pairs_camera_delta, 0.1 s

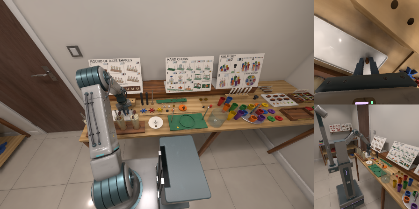R -258 74 921, 5 73 68, 79 -44 42, 17. Base. Head -95 47. Camera 736, 0 -69 -73

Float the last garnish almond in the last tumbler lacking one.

position x=+0 y=+0 z=+0 rotation rx=+0.1 ry=+0.0 rz=+0.0 grip=-3 | base forward=+0 left=+0 turn_left=+0.0 | head pan=+0.1 tilt=+0.0
